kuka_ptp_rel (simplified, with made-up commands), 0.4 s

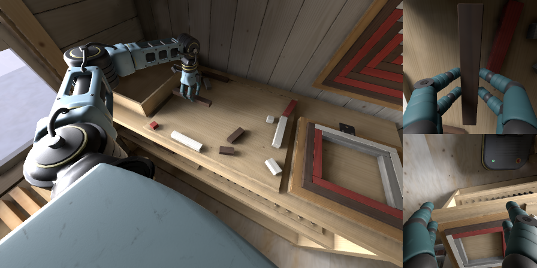R joints 118 98 -99 135 101 -106 -51, 310 -351 210, 0 0 -100, 0 100 0, 112, tips 19 -66 131, 19 66 131, -19 66 131, -19 -66 131. L joints 89 65 -95 81 -89 84 24, 511 418 95, 0 0 -100, 99 15 0, 24, tips 18 20 130, 19 -20 131, -19 -20 131, -19 20 131. Torso joints 602. Base. Head 38 55. Camera 109 44 552, 45 35 -82, 61 -79 0

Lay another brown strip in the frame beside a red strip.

L: PTP_REL {A1 -0.01, A2 0.02, A3 0.02, A4 0.05, A5 -0.02, A6 0.01, A7 0.03}
L: GRIP(9.1)
SET_base({forward 0.1, left 0.7, turn_left -0.84})
